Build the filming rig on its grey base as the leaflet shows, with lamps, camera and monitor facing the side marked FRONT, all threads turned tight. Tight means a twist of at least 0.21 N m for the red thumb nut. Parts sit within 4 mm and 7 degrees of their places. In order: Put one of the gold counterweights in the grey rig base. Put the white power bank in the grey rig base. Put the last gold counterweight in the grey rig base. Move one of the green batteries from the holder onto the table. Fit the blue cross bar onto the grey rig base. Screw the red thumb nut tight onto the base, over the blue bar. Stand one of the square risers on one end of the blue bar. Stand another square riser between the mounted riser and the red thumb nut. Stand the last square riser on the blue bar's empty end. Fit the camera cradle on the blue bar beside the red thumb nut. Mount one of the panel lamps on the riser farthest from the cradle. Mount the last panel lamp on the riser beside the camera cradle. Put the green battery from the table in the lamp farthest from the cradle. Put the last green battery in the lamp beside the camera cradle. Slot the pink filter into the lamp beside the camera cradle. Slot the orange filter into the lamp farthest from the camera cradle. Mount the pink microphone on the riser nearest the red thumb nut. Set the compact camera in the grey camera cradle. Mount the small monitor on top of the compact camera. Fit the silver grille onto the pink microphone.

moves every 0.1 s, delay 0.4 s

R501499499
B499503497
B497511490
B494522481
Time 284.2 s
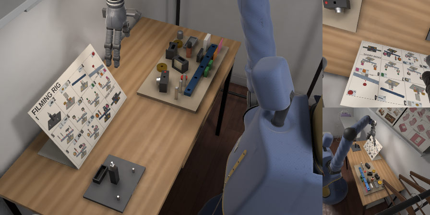C547 R463698514500600500478499402152t500408677i515590678m485590678e573625540

B491532472
B489541464
B487550457
B486557451
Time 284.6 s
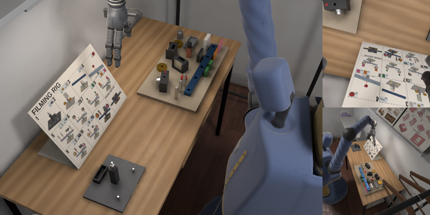C547 R465698514500600499475499403152t500408677i515590678m485590678e577625535

B485561447
B485563445
B485563445
R500499499 B485561447
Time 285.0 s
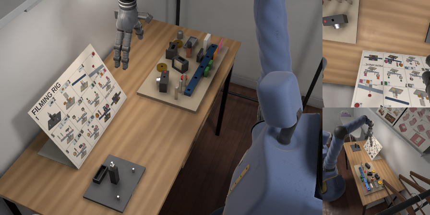C547 R476698510500600499463499407152t500408677i515590678m485590678e589625517

B485557451
B486552455
B488545461
B491536469
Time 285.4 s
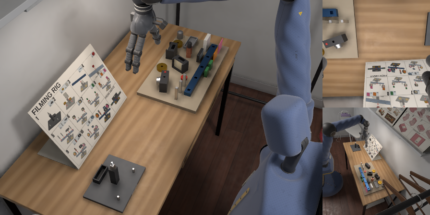C547 R489698503499600499448499415152t500408677i515590678m485590678e602625492

B494525478
B496514488
hold
hold
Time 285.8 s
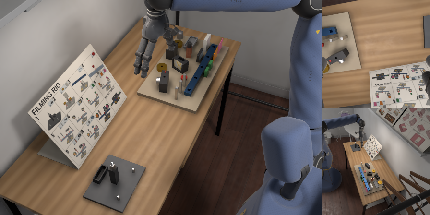C547 R498698497499600500438499422152t500408677i515590678m485590678e609626473

hold
hold
R500498497
hold
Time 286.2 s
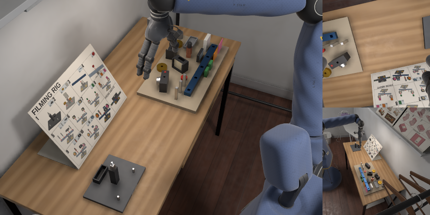C547 R500698496499600499436499423152t500408677i515590678m485590678e610626469

hold
Re500499506
R500499498
Re501497509
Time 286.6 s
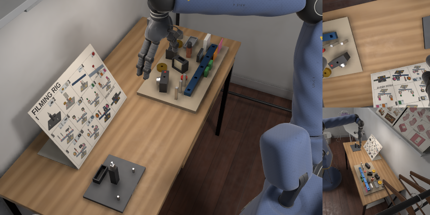C547 R500698496500600500436499423152t500408677i515590678m485590678e610625469

hold
R500499499e502496511
Re502496513
Re503494514
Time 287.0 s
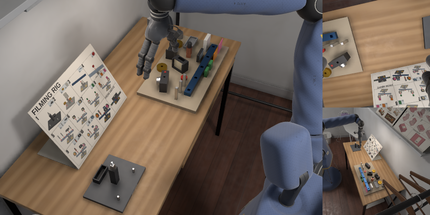C547 R500698496500600500436499423152t500408677i515590678m485590678e610624471

R500500498e502495514
Re502494514
Re503494514
Re503493515
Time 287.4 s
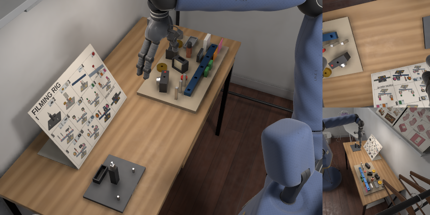C547 R500698496500600500436500423152t500408677i515590678m485590678e611622475

Re502492516
Re502492516
Re502492516
Re502491516
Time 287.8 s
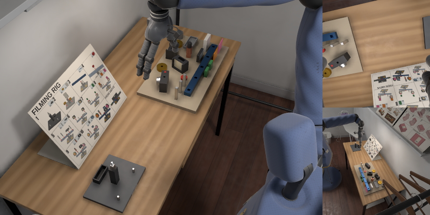C547 R499698496500600500436500423152t500408677i515590678m485590678e613619480

Re502490516
Re501490517
Re501490517
Re501490516
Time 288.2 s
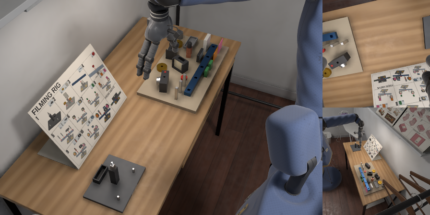C547 R499698496500600500436500423152t500408677i515590678m485590678e613614486

Re501490516
Re500490516
R501499498e500490515
Re500490514
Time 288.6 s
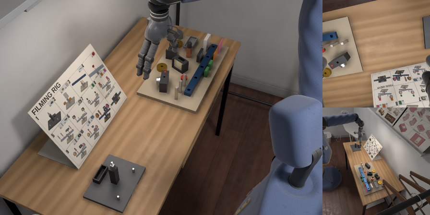C547 R499698496500600500436500423152t500408677i515590678m485590678e613609492

Re499490514
Re499490514
Re499490513
Re498490513
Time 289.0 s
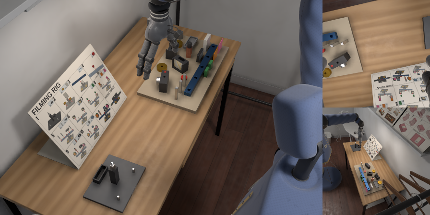C547 R500699496500600500436500423152t500408677i515590678m485590678e613604497

R500498498e498489513
Re498489513
Re498490512
Re498490511
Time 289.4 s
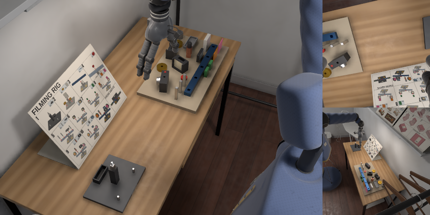C547 R500698496500600500436500423152t500408677i515590678m485590678e612598502

Re498490511
Re497490511
Re497490511
Re497490511
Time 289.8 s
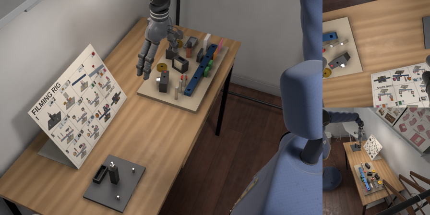C547 R500698496500600500436500423152t500408677i515590678m485590678e611593506

Re497490511
Re496490511
R501498498e496490510
Re496490510
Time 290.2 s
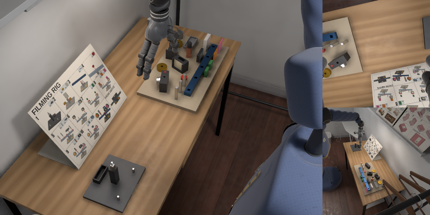C547 R499698496500600500436500423152t500408677i515590678m485590678e609588510

Re496490510
R500498498e496490510
Re495490509
Re495490509
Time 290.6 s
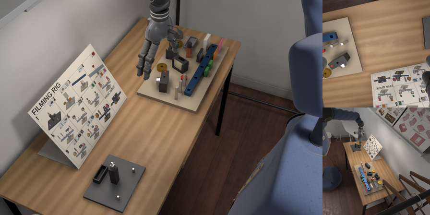C547 R500698496500600500436500423152t500408677i515590678m485590678e607583513

Re495490509
R500498498e495490509
Re495490509
Re496492508
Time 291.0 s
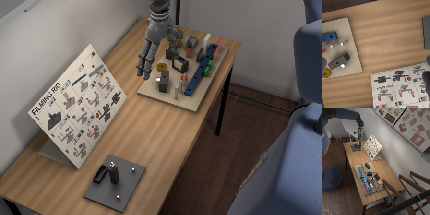C547 R500698496500600500436500423152t500408677i515590678m485590678e604577517

Re497494507
Re497495506
R500497498e498495506
Re498496506
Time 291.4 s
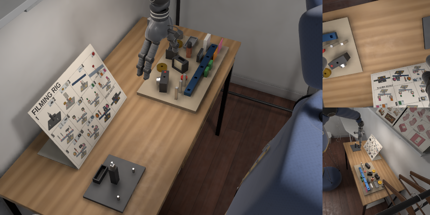C547 R500698496500600500436500423152t500408677i515590678m485590678e601572519

Re498496505
Re498497505
Re498498505
hold
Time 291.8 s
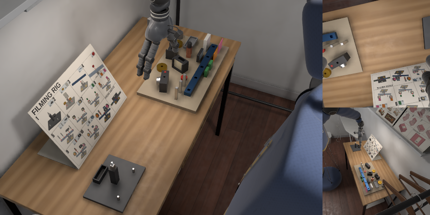C547 R499698496500600500436500423152t500408677i515590678m485590678e600569521

Re500499503
hold
R500497498e500499503
Re500500503
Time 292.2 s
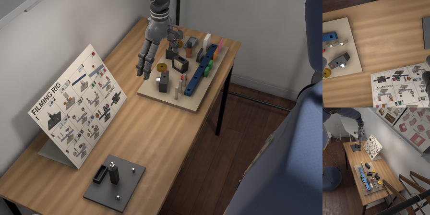C547 R499698496500600500436500423152t500408677i515590678m485590678e598568522

hold
hold
hold
R501501503t500501500i500499500m500499500e502508507
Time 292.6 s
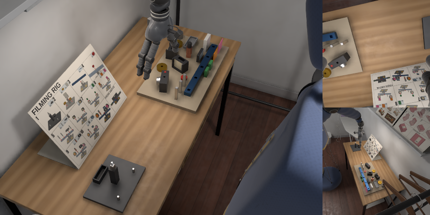C547 R499698496500600500436500423152t500408677i515590678m485590678e598567522

R501504510500499500500t500510500i500490500m500490500e504516514
R500508520500498500500t500512500i500488500m500488500e506527523
R500511529500497500500t500511499i500489499m500489499e507535528
R500515536500495500500t500508499i500490499m500490499e508539529
R500516538501493500500t500507500i500489500m500489500e507536525
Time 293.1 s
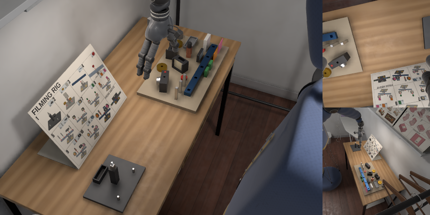C547 R500699497500600500436500423152t500409677i515589678m485589678e599570525

R500517539501491500500t500506500i500488500m500488500e506525516
R500517539501490500500t500506500i500495500m500495500
R500516539501490500500t500507500i500495500m500495500
R501516540501490500500i500499500m500499500e505526515
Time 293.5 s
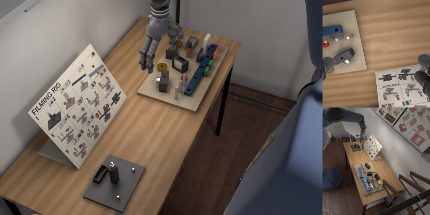C547 R500706514500600499443499418125t500425677i515572678m485572678e602585536

R501516541501490501500t500502501i500493500m500493500e505527515
R501518541501490501500t500499500i500498500m500498500
R500517540502490500500t500503500i500497500m500497500
R500516539502490500500t500515500i500491500m500491500
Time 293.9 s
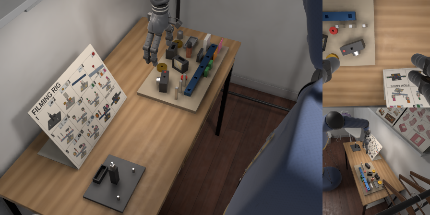C547 R500713530500600499454499411111t500431677i515565678m485565678e604593541

R499515539501490500500t500503500i500502500m500502500e499524510
R500516540501490501500e499527511
R501518540501491501500i500506500m500506500e495519507
R501518539502492500500e491515504
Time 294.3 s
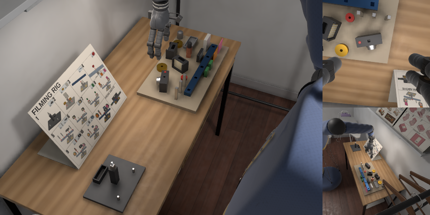C547 R500722551500600499471499404100t500437677i515560678m485560678e604600544

R500517534502494500500e493524507
R499516529501496500500e495526508
R500513520
R500508509
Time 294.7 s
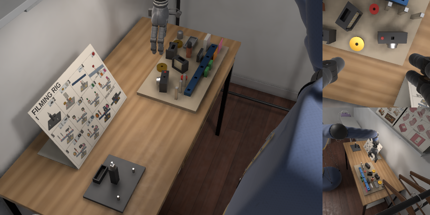C547 R501730567500600499483499401104t500436677i515563678m485563678e602609548

R500503502
hold
hold
hold
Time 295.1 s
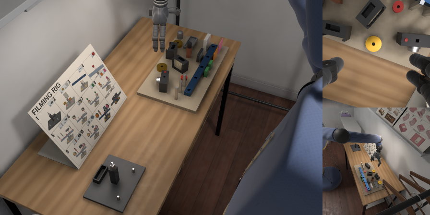C547 R501737579501600499488499401104t500436677i515563678m485563678e600616550

hold
hold
R500498497
R501497496
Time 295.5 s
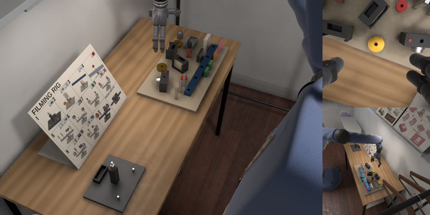C547 R501738580500600500488500401104t500436677i515563678m485563678e600616550

R501496497
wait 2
R500503498500499500500t500503500i500498500m500498500
R500507498500498500500t500512500i500490500m500490500
R501512499500495500500t500513500i500488500m500488500
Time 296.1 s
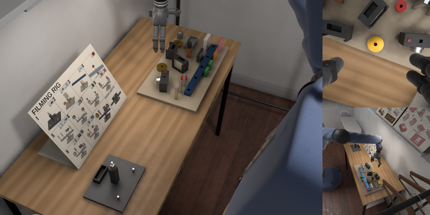C547 R501737579500600500488500401104t500436677i515563678m485563678e601615550

R501515499500492501500t500509499i500488500m500488500e499515504
R501517499500489501500t500504499i500488500m500488500e500522506
R501517499501488500500t500502500i500489500m500489500e498520505
R501516499501487500500t500507500i500495500m500495500e497514503
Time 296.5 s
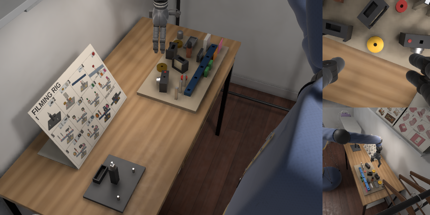C547 R501741579501600500492500400088t500445677i515555678m485555678e600617550

R500516499500487500500t500504500i500496500m500496500e496512502
R500516499500488501500t500505500e497515503
R501517499500488501500t500501500i500499500m500499500e499519504
R502517499500487500500t500507499i500495499m500495499e498517503
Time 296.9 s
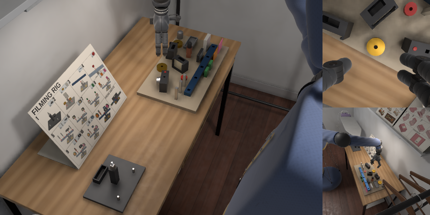C547 R501749579500600500510500401070t500450677i515543678m485543678e600624552

R501517499501488500500t500503500i500499500m500499500e495514502
R501519498501491500500t500505500i500496500m500496500
R501519498500493501500t500499500i500502500m500502500e497519503
R501515499t500499500e499520503
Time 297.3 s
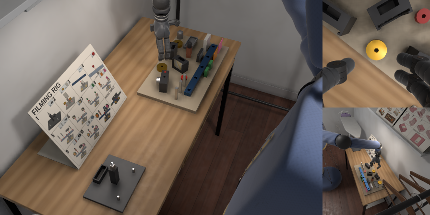C547 R501756580500600499527500404065t500454677i515542678m485542678e600630553

R501508500e501519503
R500502499i500501500m500501500
hold
R500498498
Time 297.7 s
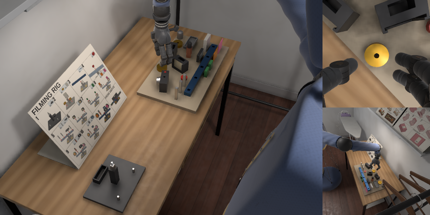C547 R502765580500600500539500408059t500458676i515540678m485540678e599635554

hold
R501499499
R501502499500498500500
R501506499500495500500
